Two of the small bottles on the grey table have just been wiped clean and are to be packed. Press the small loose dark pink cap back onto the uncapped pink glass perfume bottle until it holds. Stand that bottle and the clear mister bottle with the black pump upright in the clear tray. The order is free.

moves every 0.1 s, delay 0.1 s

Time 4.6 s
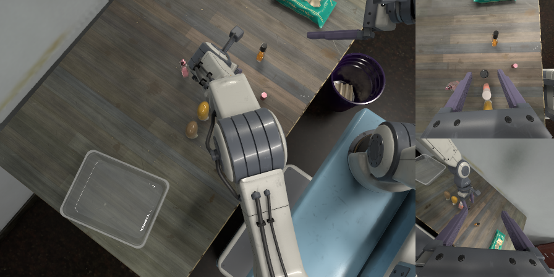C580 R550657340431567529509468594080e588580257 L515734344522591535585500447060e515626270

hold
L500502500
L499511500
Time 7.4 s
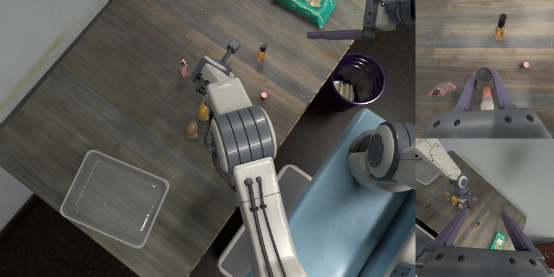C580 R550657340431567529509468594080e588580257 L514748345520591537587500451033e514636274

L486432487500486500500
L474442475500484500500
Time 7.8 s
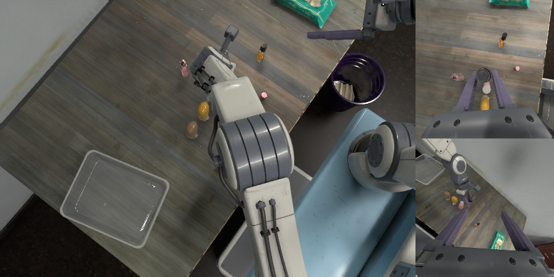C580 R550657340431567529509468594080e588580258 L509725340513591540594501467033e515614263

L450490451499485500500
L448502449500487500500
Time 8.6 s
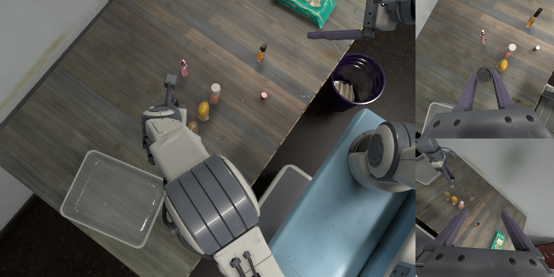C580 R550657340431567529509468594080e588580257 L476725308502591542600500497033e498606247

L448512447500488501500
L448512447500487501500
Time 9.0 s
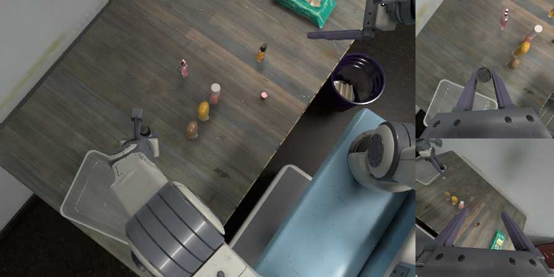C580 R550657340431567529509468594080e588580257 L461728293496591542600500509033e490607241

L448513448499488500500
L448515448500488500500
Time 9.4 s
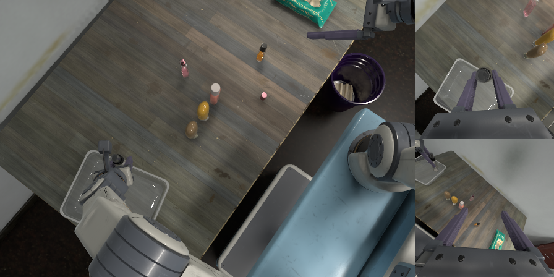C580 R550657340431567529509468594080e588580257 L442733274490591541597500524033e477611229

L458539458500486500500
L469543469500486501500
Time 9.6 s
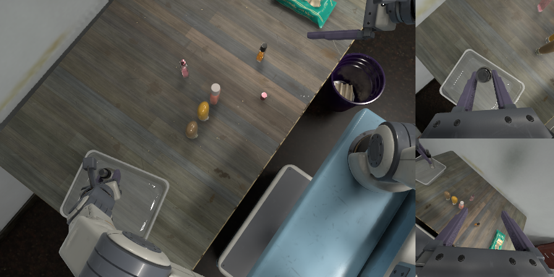C580 R550657340431567529509468594080e588580257 L436736268488591540596499529033e474614227

L480541480499488501500
L490528490499492501500
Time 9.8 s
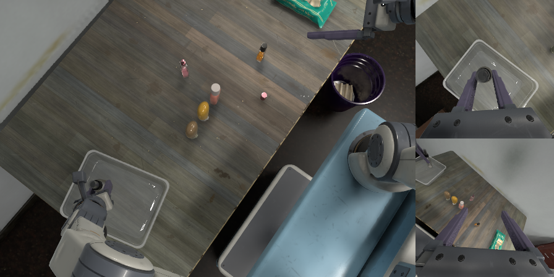C580 R550657340431567529509468594080e588580257 L430743262485591539593499537033e469619225

L496515496
L499505499
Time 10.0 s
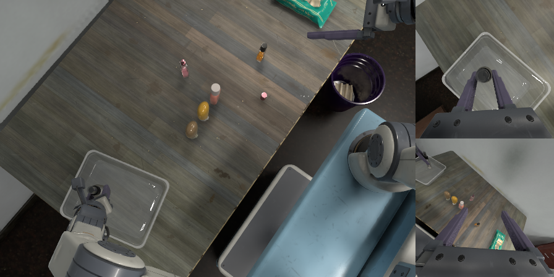C580 R550657340431567529509468594080e588580257 L428749260483591538591500542033e466624225

hold
hold
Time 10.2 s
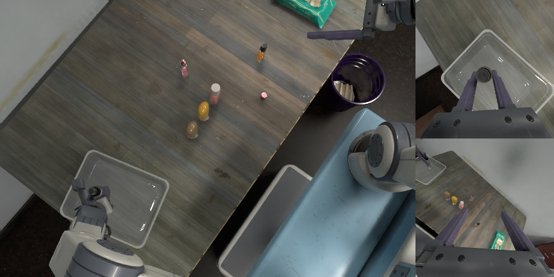C580 R550657340431567529509468594080e588580257 L427750260482591537590500543033e466625225

hold
L500506501
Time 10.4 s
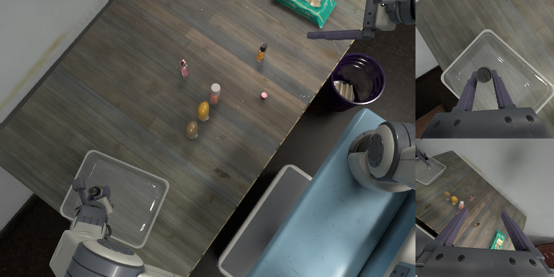C580 R550657340431567529509468594080e588580257 L427751260482591537590500543033e466625225

L499513502
L499516502
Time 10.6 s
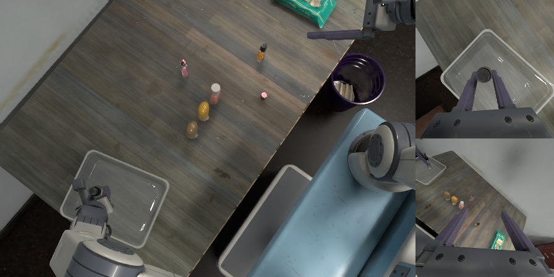C580 R550657340431567529509468594080e588580257 L427752260482591537590500543033e465626226

L500514501
L500508501
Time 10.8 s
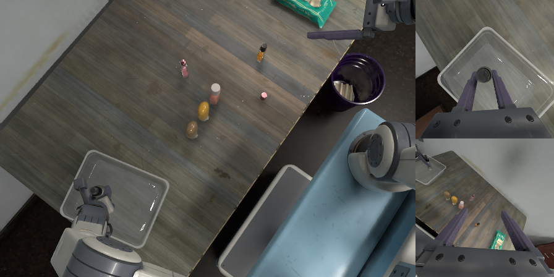C580 R550657340431567529509468594080e588580257 L427754260482591537590500543033e465628226

hold
L500502500
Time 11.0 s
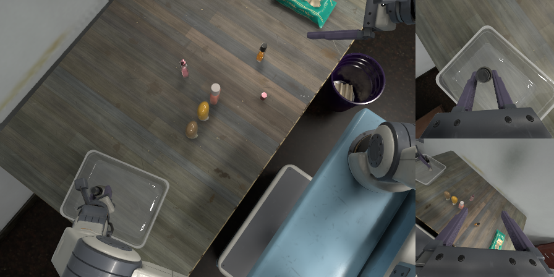C580 R551657340431567529509468594080e588580257 L427755260482591537590500543033e464629226

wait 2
L500502500501500500527
hold
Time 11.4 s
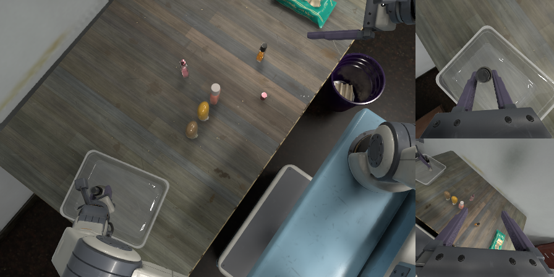C580 R551657340431567529509468594080e588580257 L427755260482591538590500543033e464629226

hold
L499499500500500500500
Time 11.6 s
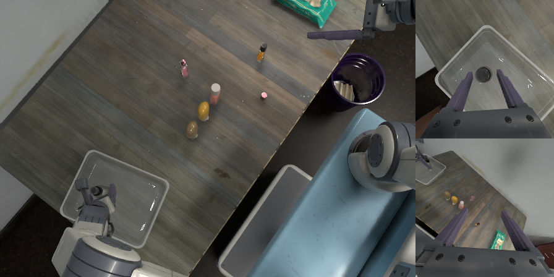C580 R550658340431567529509468594080e588580257 L427756260482591538590500543060e464630226

R497506503499501500464 L500492498500499500500
R491518509496503500500 L501479496500497500500
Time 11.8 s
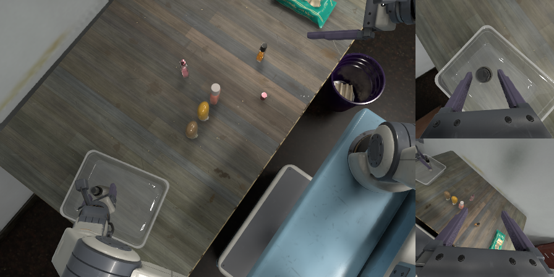C580 R550657340431567529509468594080e588580257 L427756260482591538590500543060e464630226

R485534514492506499500 L503462491500494500500
R480549517488508498500 L504447487500492500500
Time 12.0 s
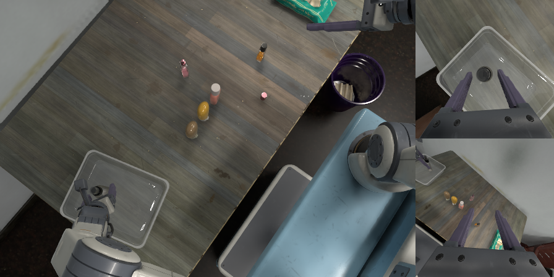C580 R549660342432567529510470595044e589579263 L427752260481591538590500544060e466625225

R479560515485510496500 L504441478500490500500
R481568510484511493500 L502443467500489500500
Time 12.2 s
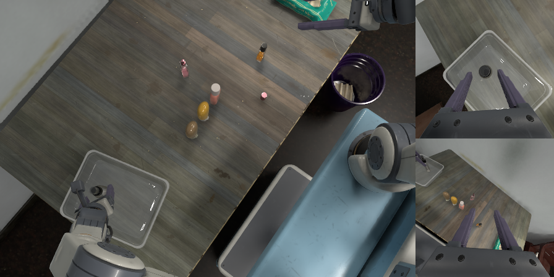C580 R546668345434570527514476596044e590579272 L428743257479591537587500549060e470616222

R484572502484511490500 L499454453500488499500
R488574495485510487500 L496467442500489499500
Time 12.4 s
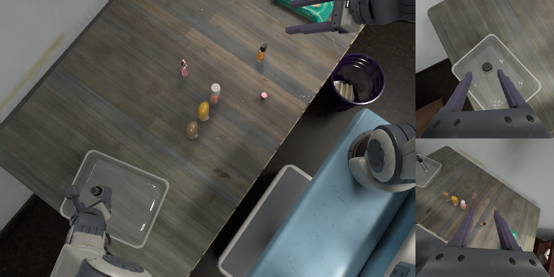C580 R543677346437573525518483597044e589579278 L428736254477590536585500553060e472612220

R493571489486509485500 L493477435500489499500
R498564485487507483500 L492483432500490500500
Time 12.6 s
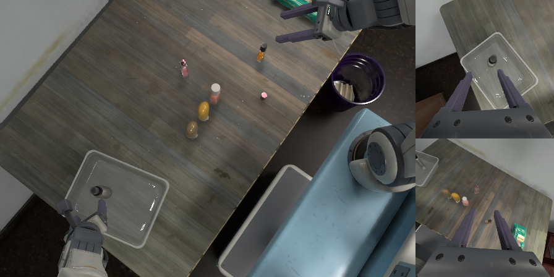C580 R540691346445581521524492597044e584581293 L427729242475591534580500559060e476605211

R502558483489506484500 L492486436500490500500
R504556483491504487500 L494489445500492500500
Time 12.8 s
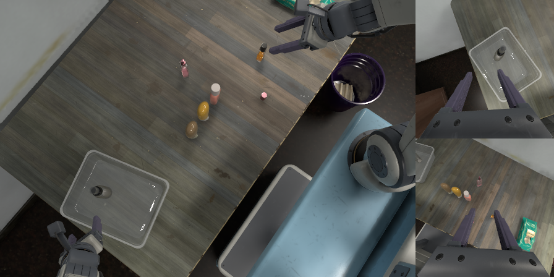C580 R540700344451586517527495596044e582582296 L426726234474591533578500563060e476604208

R505555484494503491500 L496493460500494500500
R504553486 L498496477
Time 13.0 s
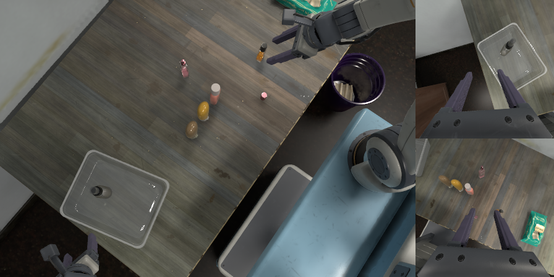C580 R540711341460591513529499596044e576587306 L425724222472590532574499568060e478602200

R504550489498501497500
R504552490
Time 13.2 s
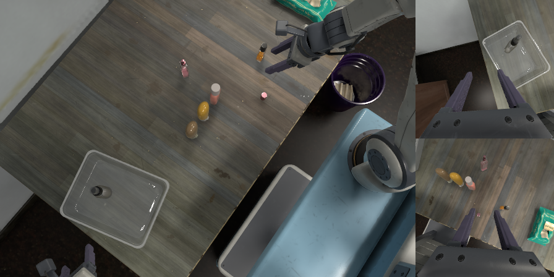C580 R541718339462592512530500595044e574589310 L424724219471590532573499569060e478601199

R505559490
R506566490
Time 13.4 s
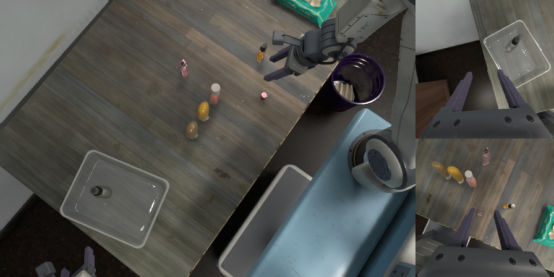C580 R541728336463592510530501595044e568599322 L424723219471590531572499569060e478601198

R507571490
R506567491
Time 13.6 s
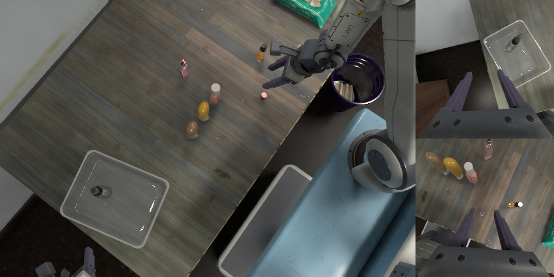C580 R542739335463592510530502595044e564610332 L424723218471590531572499569060e478601198

R505557492
R504541494
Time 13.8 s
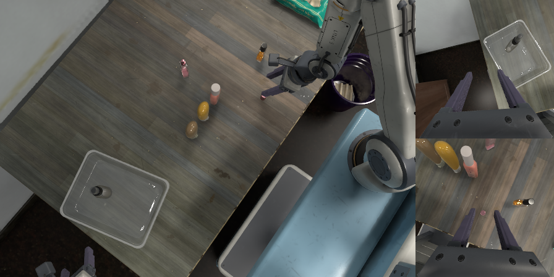C580 R543750333463592510530501595044e561621339 L424723219471590531572500569060e478601198

R502523497501500500500
hold
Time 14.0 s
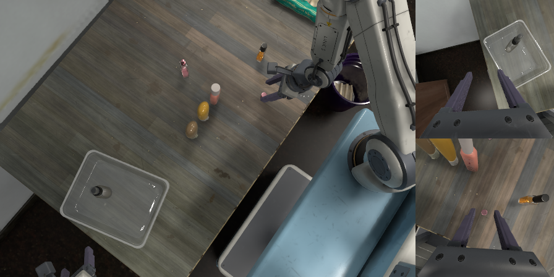C580 R544757332464592511530501595044e560627342 L424723219471590531572500569060e478601198

hold
hold
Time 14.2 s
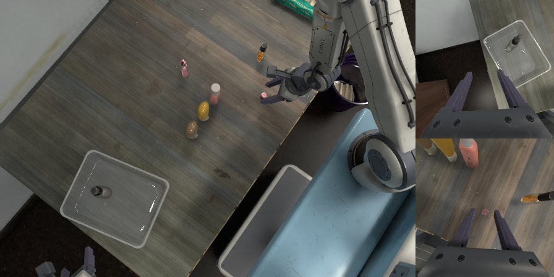C580 R544758332463592511530500595044e560628342 L424723219471590531572500569060e478601198

hold
R500511500
R500522500
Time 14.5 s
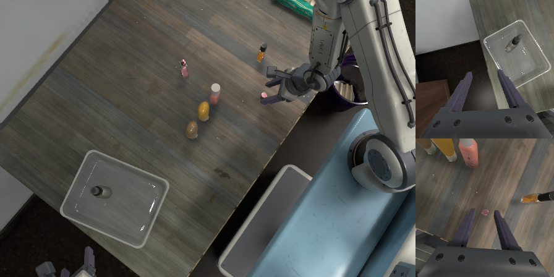C580 R544758332463592511530500595044e560628342 L424723219471590531572500569060e478601198

R500528501
R500526501
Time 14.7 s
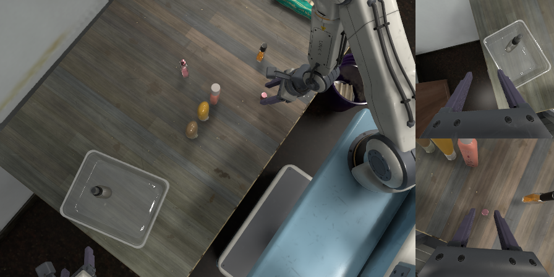C580 R544762332464592511530500595044e559634344 L424723219471590531572499569060e478601198

R500517500
hold
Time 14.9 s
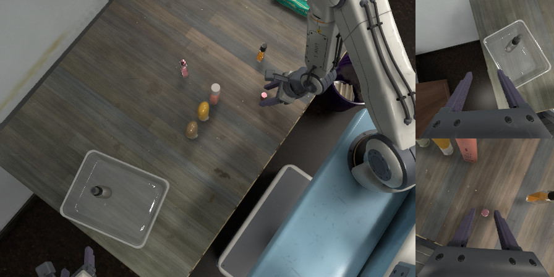C580 R544765332464592511530500595044e559636345 L424723219471590531572499569060e478601198

hold
R500500500501500500460
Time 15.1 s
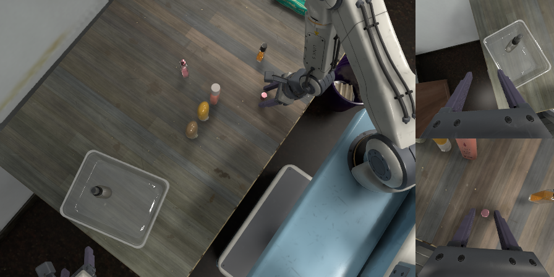C580 R544768332464592511530500595044e558639345 L424723219471590531572499569060e478601198

R500500500501500500460
R500500500500500500460
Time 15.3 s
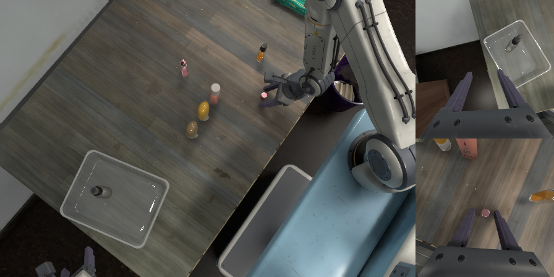C580 R544768332464592511530500595044e558639345 L424723219471590531572500569060e478601198

hold
hold
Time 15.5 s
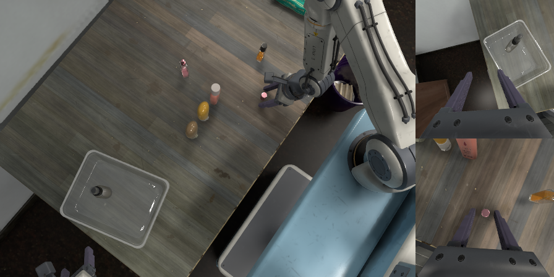C580 R544768332464592512530500595044e558639345 L424723219471590531572500569060e478601198

R500499501500500500468
hold
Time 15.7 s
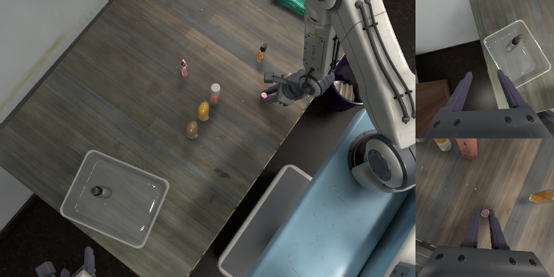C580 R544768332464592511530500595016e558639345 L424723219471590531572499569060e478601198

hold
hold
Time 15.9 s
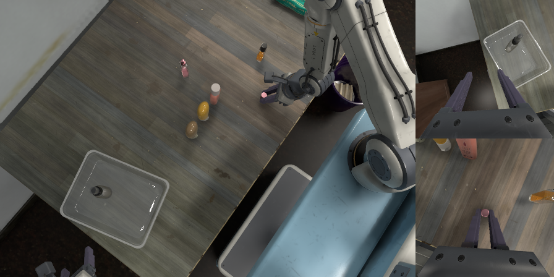C580 R544768332464592512530500595016e558639345 L424723219471590531572499569060e478601198

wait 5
R499487502500499500500
R497473505500498500500
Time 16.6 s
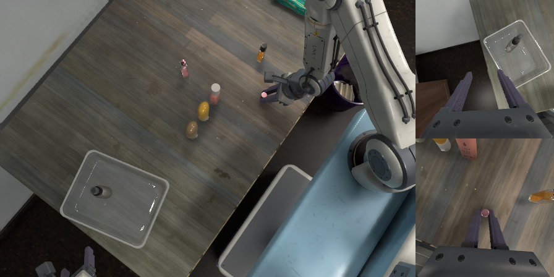C580 R544767333464592512530500595016e558638345 L424723219471590531572500569060e478601198

R493456509500496500500
R488446511500494500500
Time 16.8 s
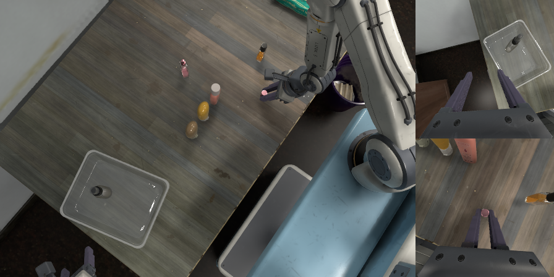C580 R543763333463592511529500596016e559635344 L424723219471590531572500569060e478601198

R479444514500493500500
R470446516500493500500
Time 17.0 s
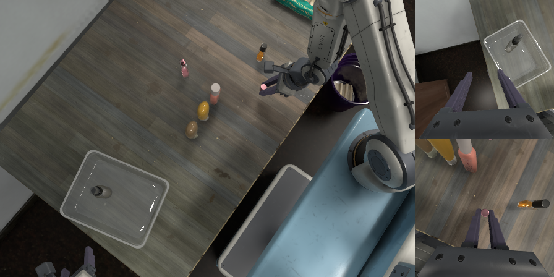C580 R540751336463592510525500597016e560620338 L424723219471590531572500569060e478601198

R458455519500493500500
R450464520500493500500
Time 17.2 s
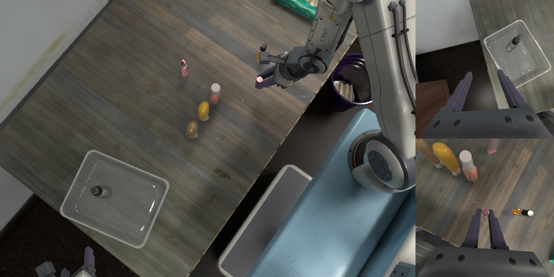C580 R534743339462592508521500598016e559611331 L424723219471590531572500569060e478601198

R443476520500493500500
R439485520500494500500
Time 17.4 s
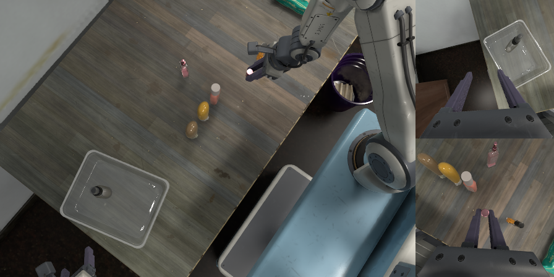C580 R525739342462592506517500599016e557608326 L424723219471590531572500569060e478601198

R436493519500494500500
R435497519500495500500
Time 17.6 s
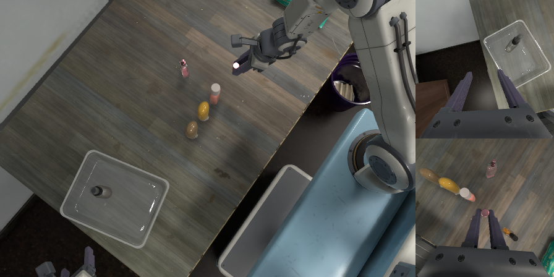C580 R515737345462592505513500599016e552608324 L424723219471590531572500569060e478601198

R435501518500495500500
R437504518500495500500
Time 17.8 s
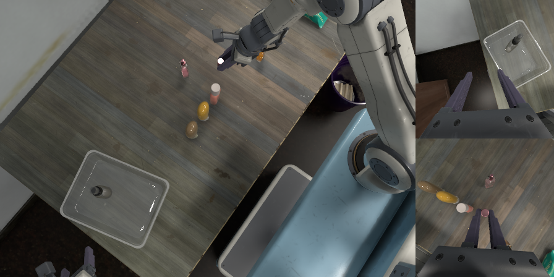C580 R505737348462592504510500599016e548611323 L424723219471590531572500569060e478601198

R447509515500495500500
R460513511500495500500
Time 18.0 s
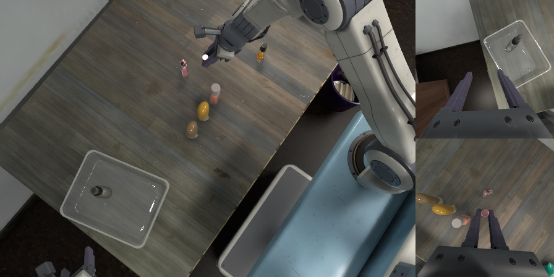C580 R495738351462593503507500600016e543615323 L424723219471590531572500569060e478601198

R476511506500496501500
hold
